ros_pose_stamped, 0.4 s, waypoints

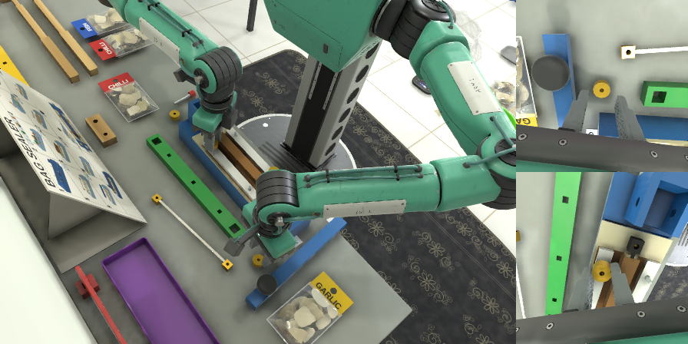R 506 58 95, 0 0 -100, -95 -31 0, 23. L 607 311 56, -1 0 -100, -22 -97 1, 36. Base. Camera 966 497 854, -50 -33 -80, -68 72 13
right_pose: {position: {x: 0.5059, y: 0.0578, z: 0.0950}, orientation: {x: -0.810, y: 0.586, z: 0.002, w: 0.001}}
right_gripper: {position: 0.0230}
left_pose: {position: {x: 0.6074, y: 0.3110, z: 0.0557}, orientation: {x: 0.994, y: -0.112, z: -0.005, w: 0.003}}
left_gripper: {position: 0.0356}
base: {forward: 0.0000, left: 0.0000, turn_left: 0.000}

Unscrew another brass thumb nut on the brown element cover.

right_pose: {position: {x: 0.5062, y: 0.0566, z: 0.0946}, orientation: {x: -0.989, y: 0.150, z: -0.001, w: 0.001}}
right_gripper: {position: 0.0004}
left_pose: {position: {x: 0.6072, y: 0.3112, z: 0.0544}, orientation: {x: 0.994, y: -0.112, z: -0.006, w: 0.002}}
